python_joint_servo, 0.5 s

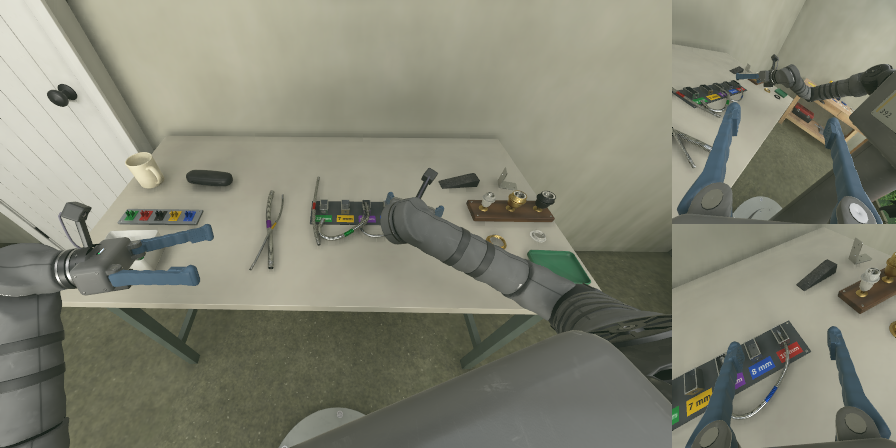R joints 17 45 -33 124 131 122 35, 530 -401 92, 61 -55 -57, -67 -74 0, 124. L joints 15 22 1 109 -105 111 -71, 429 111 238, -10 -99 -7, -93 7 36, 124. Camera 94 -25 624, 62 -21 -75, -32 -95 0
right.servo_j([0.290, 0.794, -0.577, 2.165, 2.279, 2.138, 0.610])
right.gripper.move(0.124)
left.servo_j([0.267, 0.388, 0.023, 1.900, -1.827, 1.935, -1.247])
left.gripper.move(0.124)

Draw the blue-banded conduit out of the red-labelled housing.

right.servo_j([0.246, 0.760, -0.561, 2.081, 2.311, 2.000, 0.689])
right.gripper.move(0.053)
